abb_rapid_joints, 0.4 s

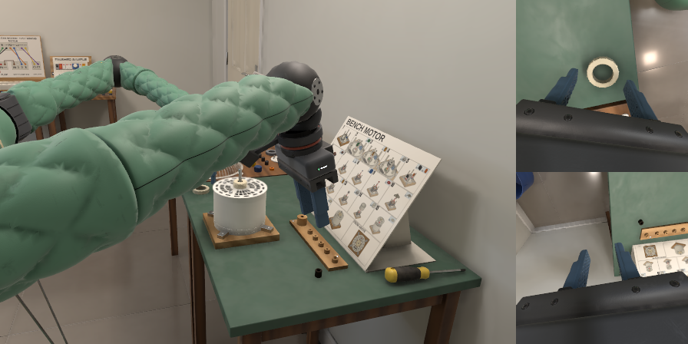R joints 120 64 -106 111 -83 82 36, 745 -372 240, 26 5 -96, -18 98 1, 40. L joints 109 63 -113 126 93 -80 -54, 616 299 46, 0 0 -100, -91 41 0, 72. Torso joints 516. Camera 511 -947 540, 21 91 -35, 98 -22 3
T_ROB_R: MoveAbsJ [119.7,64.0,-106.4,110.9,-83.4,82.2,35.6], vmax, fine, tool0;
T_ROB_R: g_MoveTo 39.6;
T_ROB_L: MoveAbsJ [108.6,63.5,-112.6,125.9,93.0,-80.0,-53.6], vmax, fine, tool0;
T_ROB_L: g_MoveTo 71.6;
Set_torso [516.0];

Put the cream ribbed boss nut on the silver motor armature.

T_ROB_R: MoveAbsJ [119.9,63.9,-106.4,110.7,-83.2,82.5,35.6], vmax, fine, tool0;
T_ROB_L: MoveAbsJ [108.2,63.0,-114.8,125.9,91.4,-77.9,-52.8], vmax, fine, tool0;
Set_torso [513.5];
